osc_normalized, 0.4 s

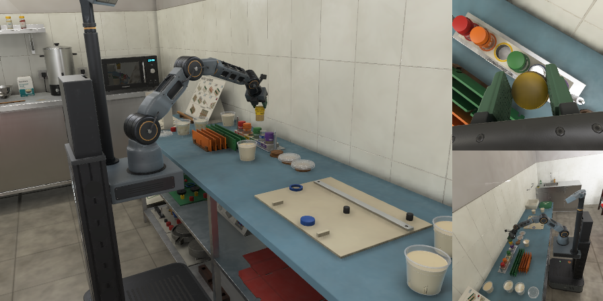R 710 187 1023, 52 44 -73, 65 -76 0, 43. Base. Camera -293 -1484 1390, 41 86 -30, 89 -44 -4

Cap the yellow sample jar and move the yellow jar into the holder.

[0.104, 0.551, -0.020, 0.010, 0.004, 0.163, 0.28, 0.000, 0.000, 0.000]
